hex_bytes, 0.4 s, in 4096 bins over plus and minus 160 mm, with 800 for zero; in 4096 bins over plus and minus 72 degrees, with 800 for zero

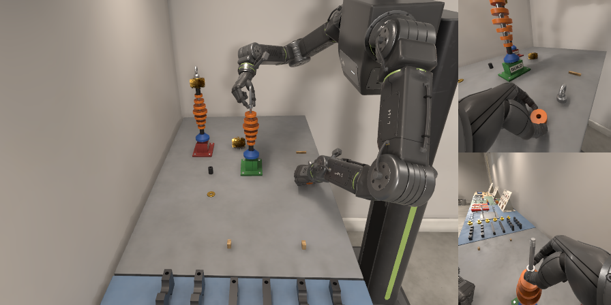R 53 407 1046, 34 81 -47, -80 0 -60, 4, tips 13 27 104, 13 51 105, 6 37 56, -8 35 50, -18 34 45. L 246 649 938, 32 82 48, 83 0 -56, 16, tips 13 -19 105, 13 -60 106, 5 -36 62, -9 -34 56, -18 -33 50. Base. Camera 663, -2 49 87, 100 4 0

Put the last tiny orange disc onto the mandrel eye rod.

7CA7FC840800800800FFF8067FA7FC8037FD7FF8018077E280280C7E47FB80D7F4800800800800800800FEA8077947D980C86E7D98008007D67FA8007DC8027F77ED800800800
